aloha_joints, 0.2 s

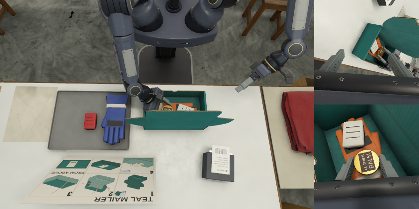R joints -11 52 -17 96 69 37 52, 548 -39 853, 24 66 -71, 94 -34 0, 54. L joints 25 18 1 106 37 47 -17, 485 266 987, 41 -58 -71, 41 -58 71, 96. Torso joints 507. Base. Camera 809 -113 1741, -31 3 -95, 0 100 3
[0.435, 0.313, 0.011, 1.842, 0.643, 0.818, -0.298, 0.87, -0.200, 0.910, -0.290, 1.676, 1.203, 0.654, 0.902, 0.49, 0.507, 0.000, 0.000, 0.000]

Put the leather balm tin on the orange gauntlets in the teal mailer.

[0.436, 0.314, 0.010, 1.841, 0.642, 0.820, -0.297, 0.51, -0.198, 0.911, -0.291, 1.674, 1.201, 0.656, 0.903, 0.58, 0.507, 0.000, 0.000, 0.000]
